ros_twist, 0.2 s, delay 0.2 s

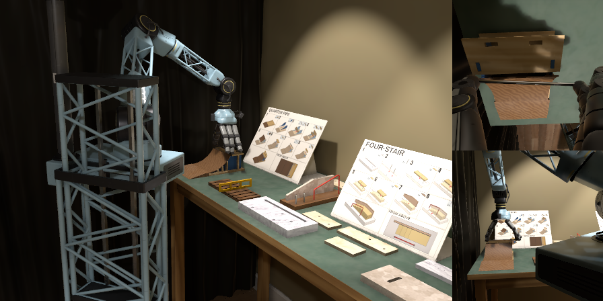R 723 -40 964, -3 -1 -100, -66 -75 2, 152, tips 0 -91 176, 30 109 169, 0 88 178, -30 104 171. Camera -1328 -897 1505, 90 37 -25, 38 -92 1

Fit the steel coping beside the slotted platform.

twist: {linear: {x: 0.008, y: 0.004, z: -0.006}, angular: {x: 0.03, y: -0.03, z: 0.04}}
gripper: {position: 0.141}
thumb: {thumb_x: 0.000, thumb_y: 0.000, thumb_z: 0.000}
index: {index_x: 0.000, index_y: 0.000, index_z: 0.000}
middle: {middle_x: 0.000, middle_y: 0.000, middle_z: 0.000}
ring: {ring_x: 0.000, ring_y: 0.000, ring_z: 0.000}
